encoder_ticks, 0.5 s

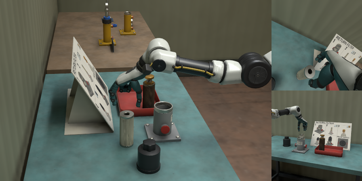R joints 62 -2 40 -9 -65 13, 729 -228 176, 0 0 -100, 98 -18 0, 69, tips 15 5 124, 23 89 125, 7 89 126, -10 40 66, -21 39 59. Torso joints 382. Base. Camera 665 947 783, 2 -90 -43, -100 -4 2
2749,2024,2505,1945,1314,2196,69,15,5,124,23,89,125,7,89,126,-10,40,66,-21,39,59,382,0,0,2048

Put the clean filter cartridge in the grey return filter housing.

2738,2024,2482,1942,1347,2202,63,15,8,124,23,88,125,7,88,126,-10,41,66,-21,38,59,382,0,0,2048
